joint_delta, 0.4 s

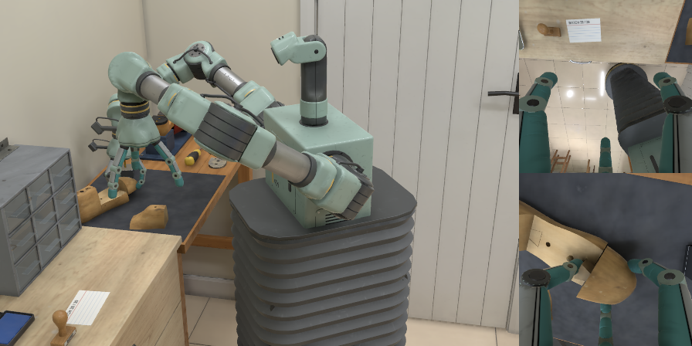R joints -34 112 7 91 -82 66 -55, 423 -549 42, 10 9 -99, -78 -61 -13, 72, tips 0 -43 146, 37 22 146, -39 23 146. L joints 128 18 -97 87 -96 120 -62, 450 51 332, 0 0 -100, 0 -100 0, 142, tips 0 82 147, 71 -41 147, -71 -41 147. Torso joints 318. Base. Camera 657 1464 1001, -29 -86 -43, -94 33 -3

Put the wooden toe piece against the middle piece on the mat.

R492498504498502494500485t500525493i463483485m537482486 L500498499498500500499500
